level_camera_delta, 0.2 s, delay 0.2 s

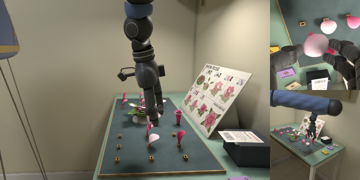R 60 209 544, 19 97 14, 14 -17 97, 41, tips 0 -33 176, 15 34 178, -15 27 176. Base. Camera 1174, 0 23 97, 100 2 0

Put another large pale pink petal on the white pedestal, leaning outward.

R483498597498465502486t500507498i500491498m500500500 B500500499
